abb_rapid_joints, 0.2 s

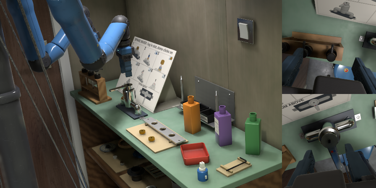R joints -39 25 83 0 -108 52, 468 99 194, 0 0 -100, -23 -97 0, 59. L joints 18 1 123 0 -110 -23, 442 334 238, 24 8 -97, -7 -99 -10, 94. Torso joints 785. Base. Camera -453 -1584 801, 47 81 -35, 84 -54 -10
T_ROB_R: MoveAbsJ [-39.2,24.9,82.8,-0.3,-107.8,52.2], vmax, fine, tool0;
T_ROB_R: g_MoveTo 59.3;
T_ROB_L: MoveAbsJ [18.2,0.7,123.3,0.1,-109.5,-23.0], vmax, fine, tool0;
T_ROB_L: g_MoveTo 94.0;
Set_torso [785.2];
Set_base [0.0,0.0,0.0];

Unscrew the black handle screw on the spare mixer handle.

T_ROB_R: MoveAbsJ [-39.0,24.8,82.2,0.2,-107.2,52.1], vmax, fine, tool0;
T_ROB_R: g_MoveTo 48.3;
T_ROB_L: MoveAbsJ [18.1,0.7,123.4,0.0,-109.5,-22.9], vmax, fine, tool0;
Set_base [0.1,0.1,0.0];
